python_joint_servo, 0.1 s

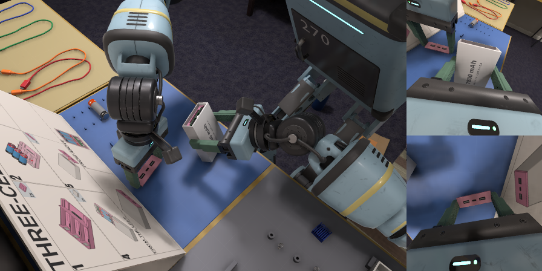R joints 127 3 -108 59 -76 77 -62, 613 -14 17, 1 0 -100, 90 44 1, 73. L joints 92 43 -77 128 38 -40 34, 474 -1 64, 44 -76 -47, -87 -50 0, 74. Torso joints 333. Camera 731 326 595, -37 -48 -80, -82 57 4
right.servo_j([2.221, 0.053, -1.883, 1.033, -1.335, 1.351, -1.090])
right.gripper.move(0.073)
left.servo_j([1.608, 0.748, -1.345, 2.235, 0.667, -0.706, 0.589])
left.gripper.move(0.074)
torso.move(0.333)

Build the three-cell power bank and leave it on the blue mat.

right.servo_j([2.245, 0.064, -1.860, 1.039, -1.316, 1.376, -1.101])
right.gripper.move(0.064)
left.servo_j([1.607, 0.748, -1.345, 2.237, 0.666, -0.707, 0.590])
left.gripper.move(0.066)
